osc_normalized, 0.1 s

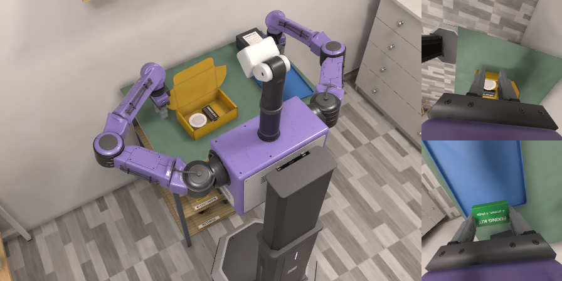R 603 -440 94, 0 0 -100, 24 97 0, 69. L 500 178 208, 1 1 -100, 100 4 1, 30. Base. Camera -555 497 1475, 53 -26 -81, -51 -86 -6

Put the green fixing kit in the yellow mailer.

[-0.023, 0.067, 0.027, 0.000, -0.002, 0.108, -0.43, 0.000, 0.000, 0.000, 0.000, 0.000, 0.000, 0.36, 0.000, 0.000, 0.000]
